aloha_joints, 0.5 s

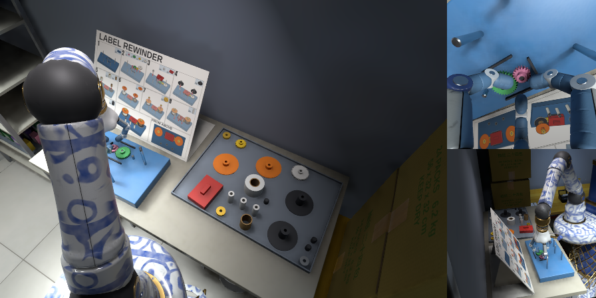R joints -12 30 17 100 -11 52 23, 488 196 65, 0 -1 -100, 98 18 0, 25, tips 0 -21 132, 17 10 132, -18 10 132. Torso joints 505. Camera -12 -192 756, 61 5 -79, 12 -99 4
[-0.203, 0.525, 0.301, 1.744, -0.199, 0.901, 0.408, 0.17, 0.000, -0.021, 0.132, 0.017, 0.010, 0.132, -0.018, 0.010, 0.132, 0.505]

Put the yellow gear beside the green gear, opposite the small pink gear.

[-0.045, 0.303, 0.287, 1.810, -0.100, 1.039, 0.270, 0.20, 0.000, -0.022, 0.132, 0.019, 0.011, 0.132, -0.019, 0.011, 0.132, 0.505]
